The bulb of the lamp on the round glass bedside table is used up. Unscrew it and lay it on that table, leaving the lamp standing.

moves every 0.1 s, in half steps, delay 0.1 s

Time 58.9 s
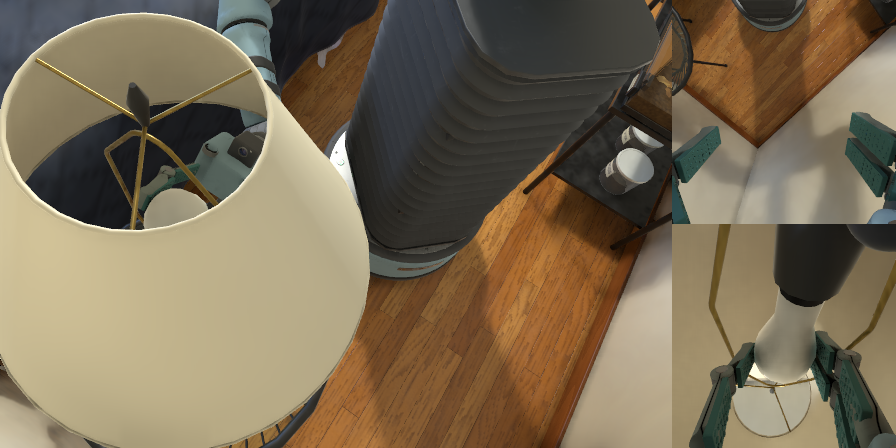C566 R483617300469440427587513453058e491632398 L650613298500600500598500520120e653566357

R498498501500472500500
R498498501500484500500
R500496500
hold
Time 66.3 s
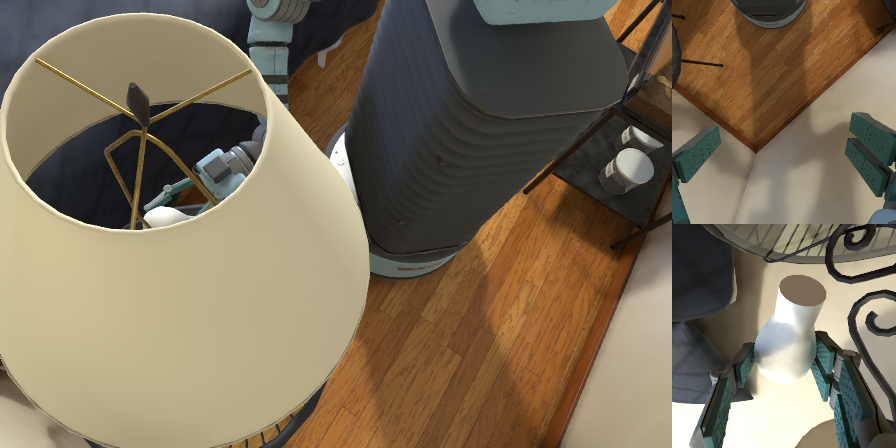C566 R461713337425518436564493424058e503663420 L650632298500600500598500520120e653586357

R487564516527514473500
R490560513526512474500
R493558511524510476500
R498552507520510477500
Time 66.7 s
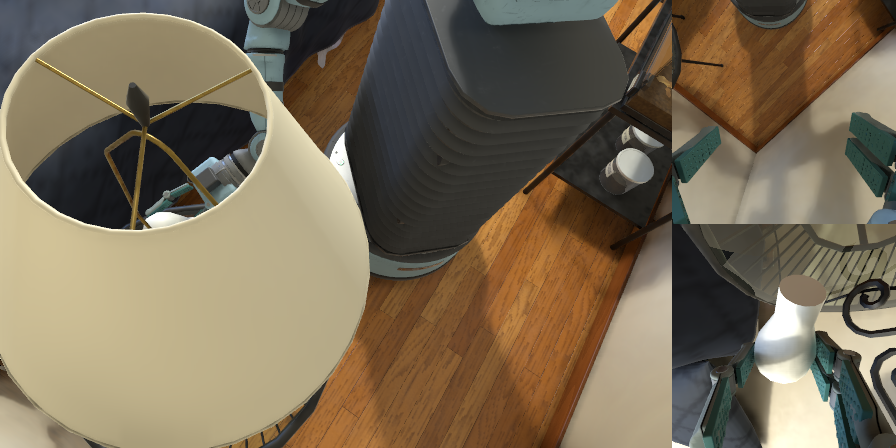C566 R458727341425543449556498417058e502664416 L650632298500600500598500520120e653586357

R501548504518510478500
R504546499517508479500
R505540496512504483500
R503532498505502491500
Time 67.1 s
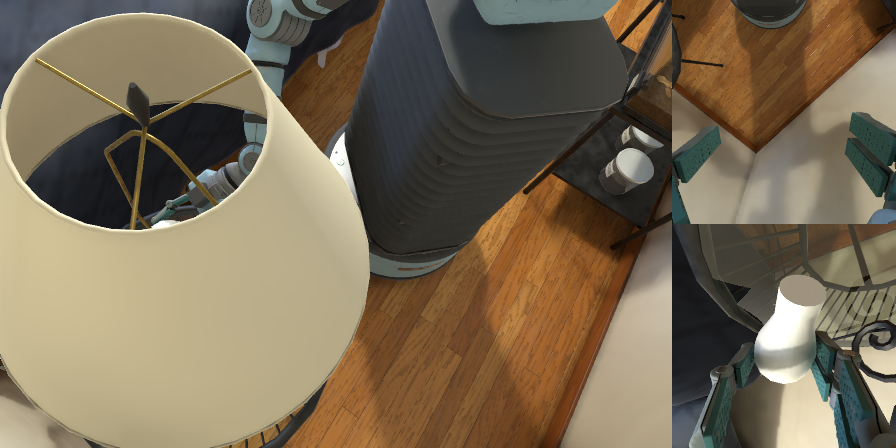C566 R458738341430560460550500413058e504666411 L650632298500600500598500520120e653586357

R502526499
R501514502
hold
hold
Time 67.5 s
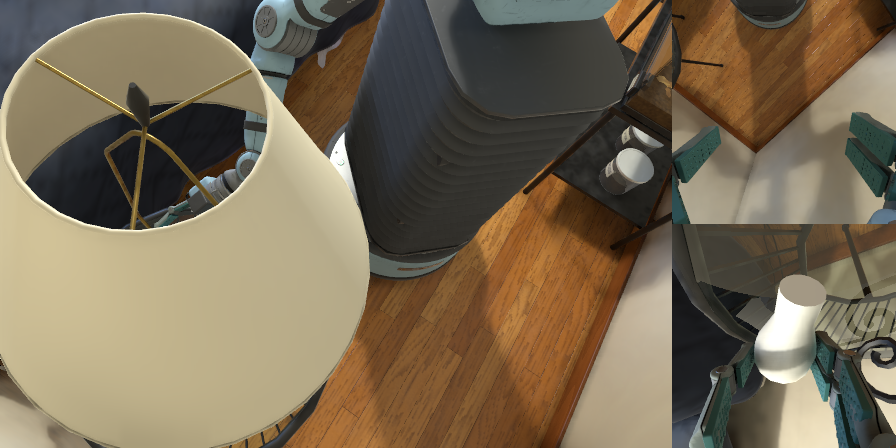C566 R459743341432562461550500413058e506668408 L650632298500600500598500520120e653586357

hold
R500500500
R500502500
R500504500
R500504500
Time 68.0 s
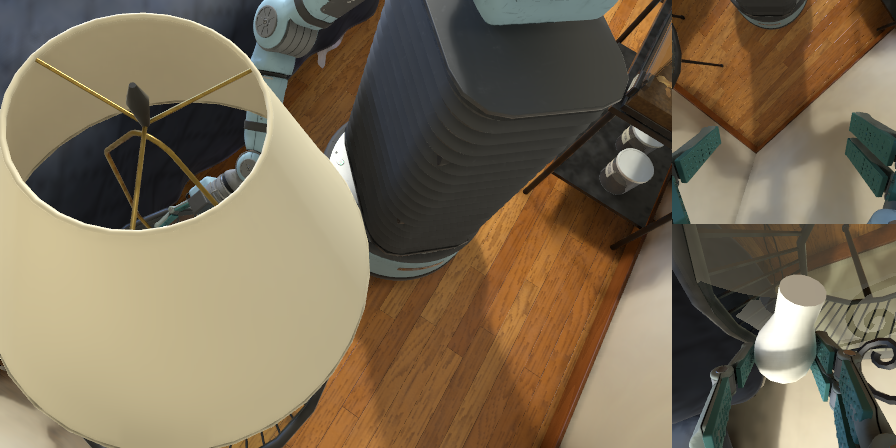C566 R459743341432562461550500413058e506669408 L650632298500600500598500520120e653586357

R500504500
hold
R500502500
R500504500
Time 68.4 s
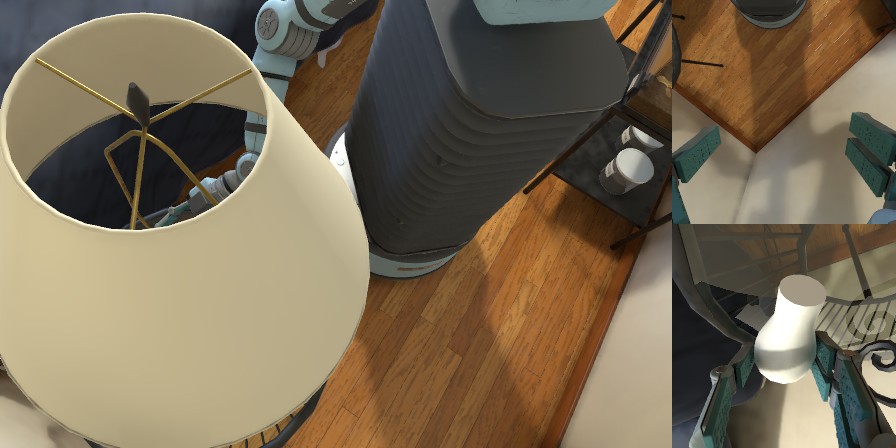C566 R458744341432562461550500413058e507669408 L650632298500600500598500520120e653586357

hold
R500500500
R500500500
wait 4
R501500502500500500524
hold
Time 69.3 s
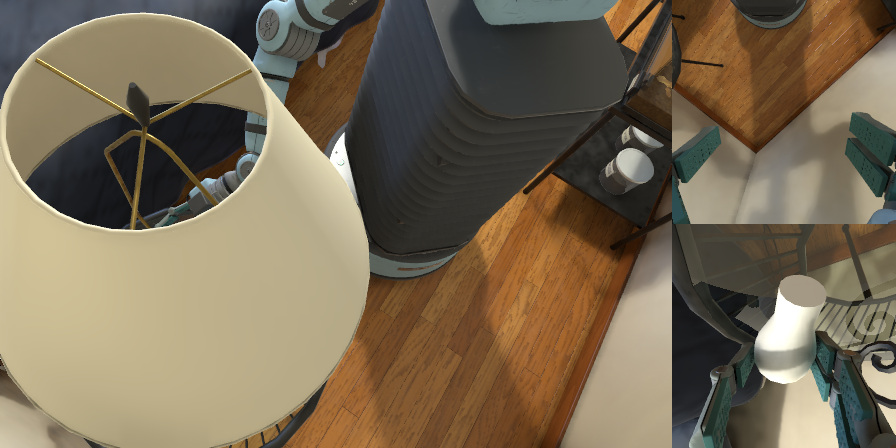C566 R458744340432562461550500413058e507669407 L650632298500600500598500520120e653586357

hold
hold
R500498500
R501490502
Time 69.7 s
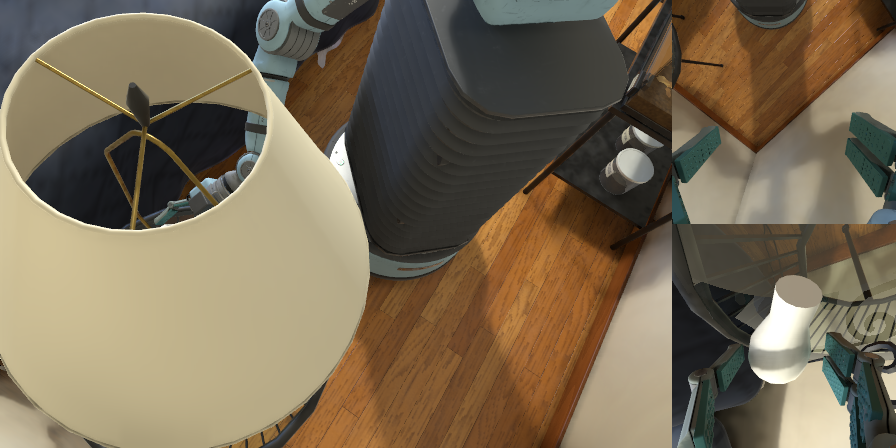C566 R459744341432562461550500413083e508669407 L650632298500600500598500520120e653586357

R502478503
R504460505
R506444508
R508428514
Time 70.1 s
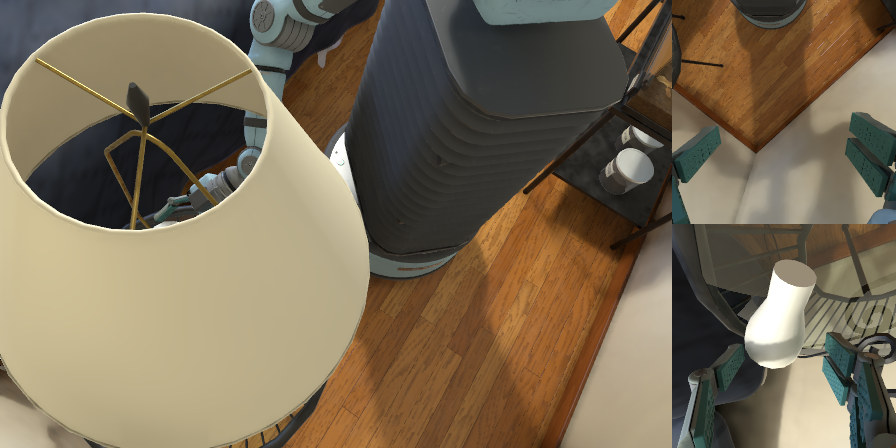C566 R459739341432562461550500413083e504666410 L650632298500600500598500520120e653586357

R510414523
R511408527
R510414528
R507432525
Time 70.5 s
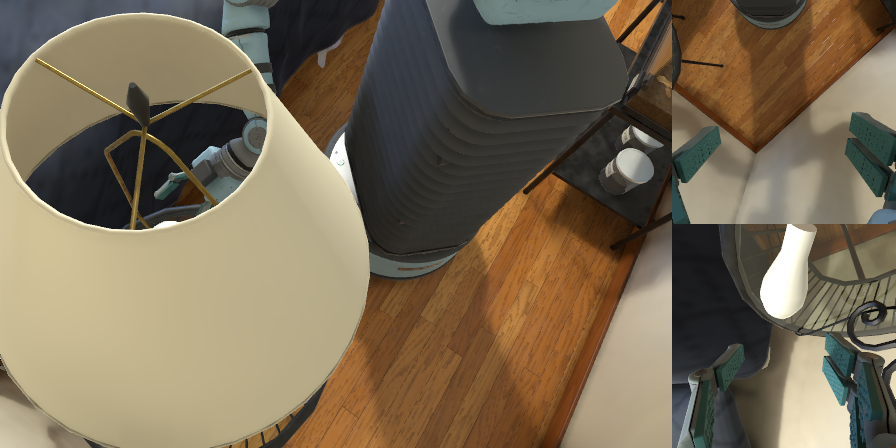C566 R462722346432562461550500413083e490648414 L650632298500600500598500520120e653586357

R506450521
R503468513
R501486504
hold
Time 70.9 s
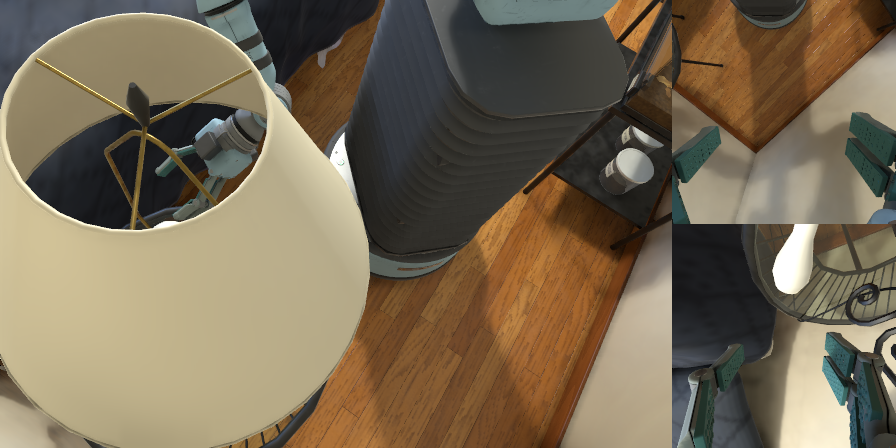C566 R464710351432562460550500414083e481627404 L650632298500600500598500520120e653586357

hold
hold
hold
hold
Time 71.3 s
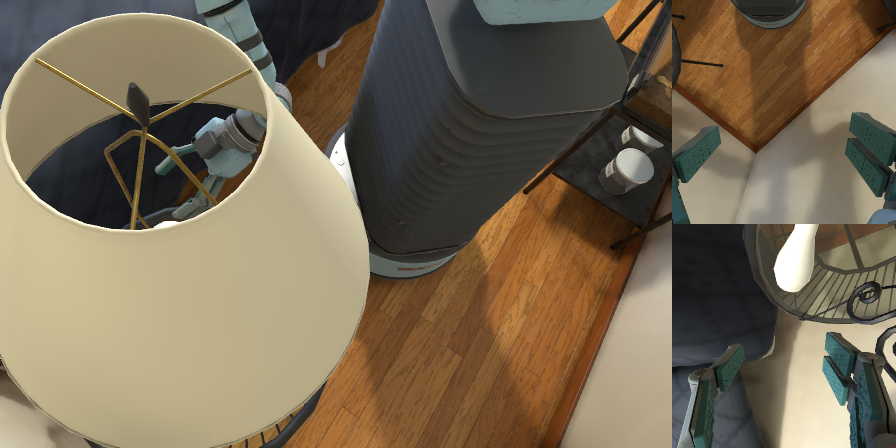C566 R463710351432562461550500413083e481627403 L650632298500600500598500520120e653586357

hold
hold
hold
hold
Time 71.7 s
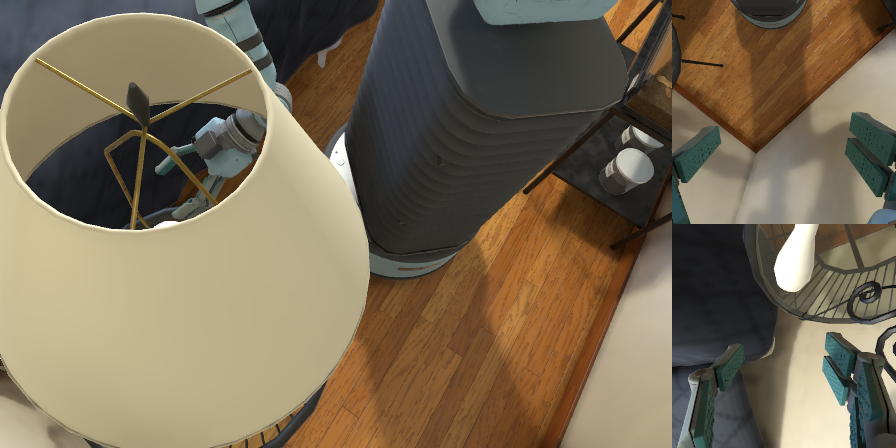C566 R463710351432562461550500413083e481627403 L650632298500600500598500520120e653586357

hold
hold
hold
hold
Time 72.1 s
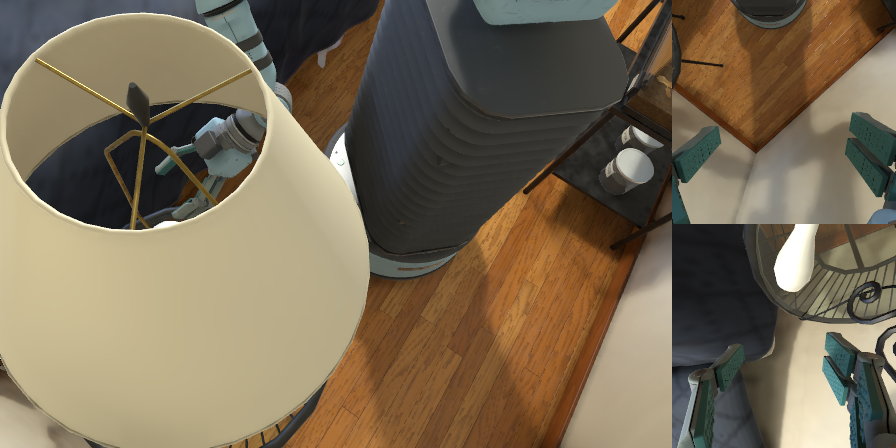C566 R463710351432562461550500413083e481627403 L650632298500600500598500520120e653586357

done
